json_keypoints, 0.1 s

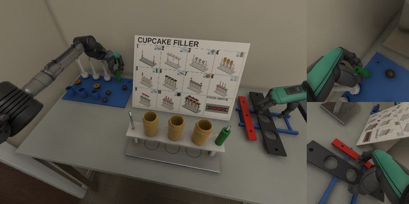R 549 -357 850, -1 0 -100, 2 100 0, 64, tips 15 7 125, 24 86 126, 6 86 125, -10 40 66, -22 39 59. L 687 316 867, 1 1 -100, -93 36 -1, 16, tips 15 -32 124, 24 -63 125, 6 -64 125, -10 -40 66, -21 -39 59. Base. Head 11 43. Camera 124 15 1321, 65 14 -75, 19 -98 -2
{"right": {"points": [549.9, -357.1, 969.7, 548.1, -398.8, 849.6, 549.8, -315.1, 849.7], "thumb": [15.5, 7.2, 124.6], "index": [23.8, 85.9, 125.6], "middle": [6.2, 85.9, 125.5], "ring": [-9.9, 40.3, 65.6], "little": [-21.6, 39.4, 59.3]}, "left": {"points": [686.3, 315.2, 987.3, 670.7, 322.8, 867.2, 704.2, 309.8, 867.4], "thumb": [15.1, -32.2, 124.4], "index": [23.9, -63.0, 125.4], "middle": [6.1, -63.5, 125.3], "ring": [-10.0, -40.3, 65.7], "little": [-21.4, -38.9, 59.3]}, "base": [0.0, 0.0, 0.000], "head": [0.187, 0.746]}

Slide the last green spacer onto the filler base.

{"right": {"points": [549.9, -357.2, 969.7, 548.1, -398.9, 849.6, 549.8, -315.1, 849.8], "thumb": [15.5, 7.3, 124.6], "index": [23.8, 86.0, 125.6], "middle": [6.2, 86.0, 125.5], "ring": [-10.0, 40.0, 65.9], "little": [-21.5, 38.8, 59.2]}, "left": {"points": [686.5, 315.2, 988.0, 678.3, 319.9, 868.0, 697.0, 312.7, 868.1], "thumb": [16.2, -48.5, 118.8], "index": [22.8, -54.3, 122.5], "middle": [6.1, -55.8, 121.4], "ring": [-10.0, -40.2, 62.8], "little": [-20.9, -39.4, 56.8]}, "base": [0.0, 0.1, 0.000]}
